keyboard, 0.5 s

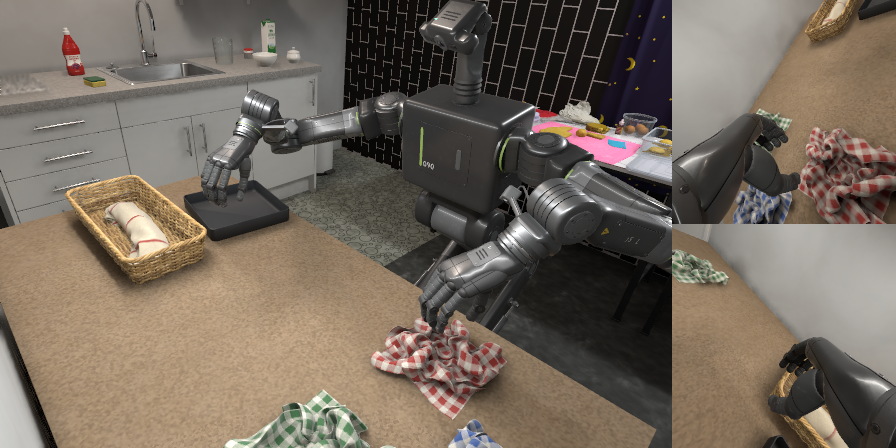R -220 440 869, -10 98 -19, -45 -21 -87, 45, tips 15 17 125, 21 77 125, 4 77 125, -13 78 121, -28 80 110. L 198 451 516, -7 100 -1, 99 7 10, 50, tips 15 -14 124, 21 -79 125, 4 -80 126, -12 -80 122, -28 -82 109. Base. Camera 603, 2 50 87, 100 -4 0

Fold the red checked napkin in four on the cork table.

R> d93 f6 s35 k2 q7 L> d27 f10 w5 e9 x1
